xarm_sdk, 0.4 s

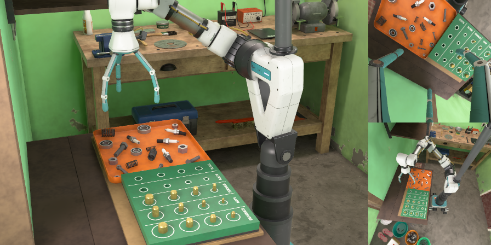R 523 -13 290, 0 0 -100, 0 100 0, 160, tips 0 -86 200, 75 43 200, -75 43 200. Base. Camera 890 1295 825, -35 -84 -41, -92 39 -1
arm.set_servo_cartesian([523.4, -13.0, 290.4, 179.9, -0.1, -180.0])
arm.set_gripper_position(778)
arm.move_thumb(0.0, -86.4, 199.8)
arm.move_index(75.0, 43.2, 199.9)
arm.move_middle(-75.0, 43.2, 199.9)
base.move(0.0, 0.0, 0.0)

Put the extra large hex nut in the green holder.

arm.set_servo_cartesian([523.8, -13.9, 282.6, 179.9, -0.1, -180.0])
arm.set_gripper_position(626)
arm.move_thumb(0.0, -68.6, 199.8)
arm.move_index(60.5, 35.1, 199.9)
arm.move_middle(-60.5, 35.1, 199.9)
